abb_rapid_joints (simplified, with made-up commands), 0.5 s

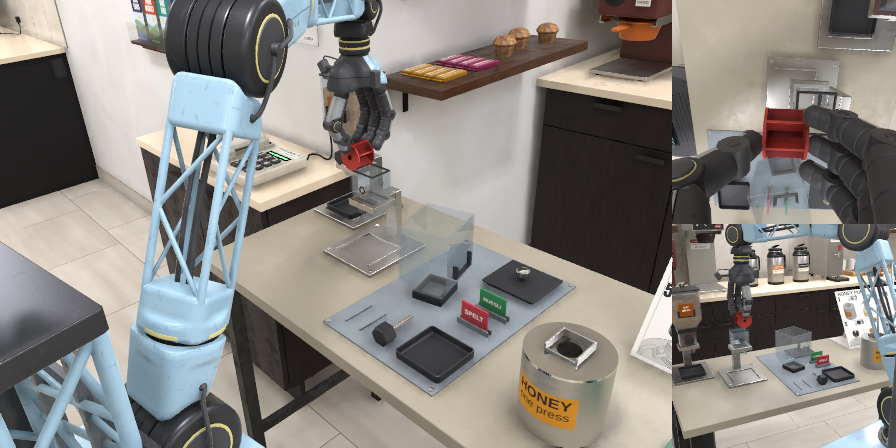R joints 2 18 23 80 -6 83 30, 691 176 283, 0 3 -100, 99 -17 -1, 41, tips 0 -32 176, 30 26 178, 0 32 178, -30 28 178. Torso joints 254. Base. Camera -205 -549 697, 66 59 -47, 64 -77 -6
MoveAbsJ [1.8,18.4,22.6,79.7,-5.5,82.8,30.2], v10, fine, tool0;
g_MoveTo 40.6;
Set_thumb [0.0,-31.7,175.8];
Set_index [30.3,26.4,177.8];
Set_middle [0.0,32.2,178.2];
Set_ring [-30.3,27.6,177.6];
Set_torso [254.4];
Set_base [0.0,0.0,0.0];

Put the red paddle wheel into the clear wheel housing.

MoveAbsJ [-0.3,24.0,21.7,73.0,-8.6,84.6,30.7], v100, fine, tool0;
g_MoveTo 24.3;
Set_thumb [0.0,-20.7,172.7];
Set_index [30.3,22.5,176.8];
Set_middle [0.0,21.0,175.5];
Set_ring [-30.3,23.6,176.6];
Set_base [0.1,0.0,0.0];
